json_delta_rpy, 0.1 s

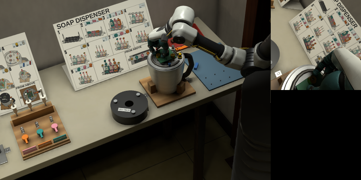R 469 -342 1004, 0 0 -100, 93 -38 0, 12, tips 15 28 124, 16 66 126, 6 44 74, -10 40 66, -21 39 60. Base. Camera 202 1001 2150, 19 -69 -70, -98 -20 -7

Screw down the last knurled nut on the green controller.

{"arm": {"position": {"x": 0.5, "y": 0.7, "z": -1.4}, "grip": 0.08, "thumb": {"thumb_x": -0.4, "thumb_y": 5.6, "thumb_z": -0.3}, "index": {"index_x": 0.1, "index_y": -5.2, "index_z": 0.0}}}
